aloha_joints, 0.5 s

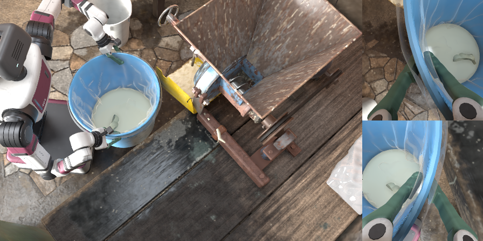R joints 7 14 135 -147 95 10, 407 -108 625, 60 38 -71, 30 -92 -24, 4. L joints -9 72 128 -116 53 31, 373 273 626, 58 -29 -76, -15 -96 25, 5. Torso joints 441. Camera 593 -555 2141, 6 34 -94, 99 8 9
[-0.165, 1.255, 2.235, -2.019, 0.929, 0.547, 0.05, 0.130, 0.250, 2.349, -2.572, 1.665, 0.179, 0.04, 0.441]

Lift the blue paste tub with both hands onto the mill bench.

[-0.190, 1.287, 2.244, -2.018, 0.879, 0.564, 0.00, 0.111, 0.265, 2.369, -2.559, 1.636, 0.203, 0.00, 0.491]
